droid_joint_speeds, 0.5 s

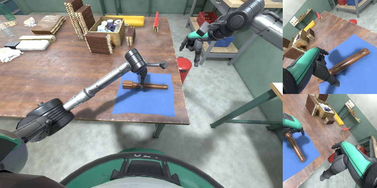R joints 70 57 -60 108 67 -68 22, 537 -181 214, 0 0 -100, 90 43 0, 71, tips 15 -12 123, 15 106 124, 6 43 74, -10 40 66, -21 39 60. L joints 43 21 -53 104 16 -87 53, 506 23 87, -2 -1 -100, -100 3 2, 72, tips 15 12 123, 15 -106 124, 6 -43 75, -10 -40 66, -21 -39 59. Torso joints 285. Base. Head 4 52. Camera 110 5 527, 55 4 -83, 6 -100 -1

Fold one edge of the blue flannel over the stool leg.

[-0.03, -0.05, -0.02, -0.10, 0.05, 0.07, -0.19, 0.45, 0.000, 0.022, 0.002, 0.000, -0.037, 0.004, 0.000, 0.000, 0.000, 0.000, 0.000, 0.000, 0.000, 0.000, 0.000, 0.01, 0.09, 0.04, -0.02, 0.15, 0.17, -0.23, 0.45, 0.000, -0.023, 0.002, -0.001, 0.034, 0.004, 0.000, 0.000, 0.000, 0.000, 0.000, 0.000, 0.000, 0.000, 0.000, 0.000, 0.000, 0.000, 0.000, 0.00, 0.00]
